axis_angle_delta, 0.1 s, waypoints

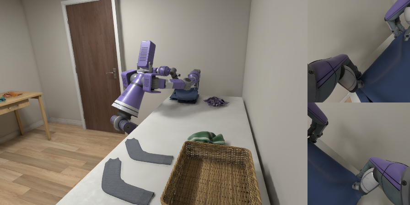R 704 -164 886, -4 -3 -100, 81 58 -5, 1, tips 20 32 124, 21 50 126, 4 47 126, -13 47 122. L 601 12 886, -10 -3 -99, -95 -30 11, 3, tips 16 -32 124, 21 -50 126, 5 -49 127, -13 -48 122. Base. Camera -969 -1477 1393, 60 74 -30, 77 -64 -5

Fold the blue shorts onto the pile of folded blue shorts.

right position: 2.0 1.1 -3.7; rotation: -0.62 0.74 0.24 2.1; gripper: 0.1; thumb: 0.0 3.9 -2.0; index: -0.3 -2.6 -1.4; middle: 0.1 -1.2 -0.7; ring: 0.0 0.1 0.0
left position: 1.9 1.0 -3.7; rotation: -0.25 0.76 0.60 3.4; gripper: 0.0; thumb: 0.5 -4.1 -2.1; index: -0.4 2.6 -1.4; middle: 0.0 1.5 -0.8; ring: 0.1 0.1 0.0
base: 0.0 0.0 0.0
